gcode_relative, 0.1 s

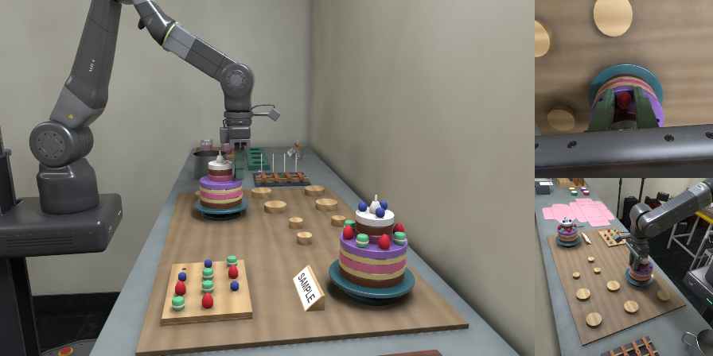R 509 -159 113, 0 0 -100, -3 -100 0, 23. Base. Camera 423 -1140 357, 15 96 -25, 99 -16 0

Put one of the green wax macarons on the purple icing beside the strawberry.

G91 G1 X-0.4 Y-1.9 Z15.3
